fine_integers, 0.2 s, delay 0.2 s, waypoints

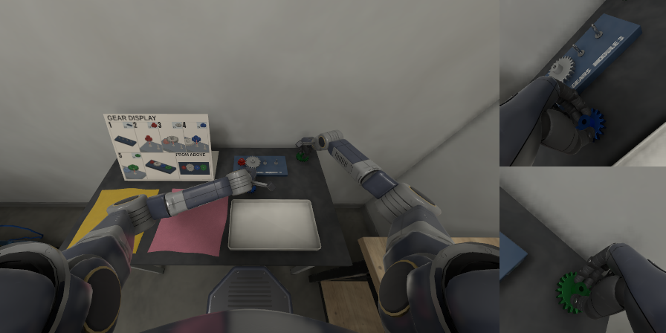R 674 -272 27, 0 0 -100, 99 11 0, 14, tips 15 31 125, 21 61 126, 4 61 125, -12 54 121, -28 56 109. L 487 -3 26, 0 0 -100, -98 19 0, 15, tips 15 -31 124, 22 -62 126, 4 -61 125, -12 -55 122, -28 -58 110. Base. Head 0 53. Camera 109 -1 668, 60 0 -80, 0 -100 0
67387,-27205,2675,-20896,-23444,14,1425,1475,3142,12472,2128,6056,12611,423,6077,12531,-1250,5403,12114,-2786,5648,10948,48710,-341,2599,-19935,24277,28,1486,1520,-3133,12386,2151,-6178,12566,396,-6061,12501,-1245,-5518,12186,-2791,-5753,10958,0,0,0,11,9187

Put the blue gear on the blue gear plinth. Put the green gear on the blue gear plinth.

66574,-27086,8316,-20924,-23430,-89,131,1668,4537,11973,2104,5150,12312,372,5841,12452,-1249,5411,12113,-2779,5643,10949,48917,-512,6953,-19929,24321,-36,0,1603,-4078,12184,2015,-5466,12340,410,-5691,12376,-1242,-5418,12178,-2790,-5777,10958,45,-30,7,5,9186
